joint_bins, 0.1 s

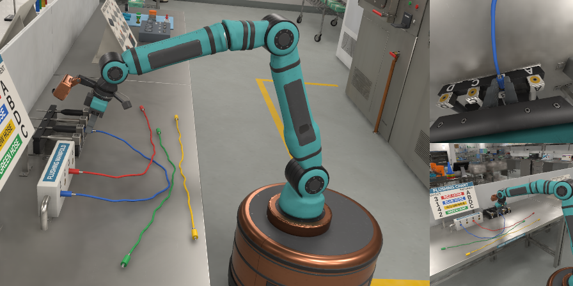R joints 7 17 91 -4 53 14, 881 -117 58, 32 -10 -94, 32 95 1, 13. Camera 1182 1434 785, -40 -81 -43, -91 39 10

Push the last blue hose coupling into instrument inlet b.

128 128 128 128 128 128 61
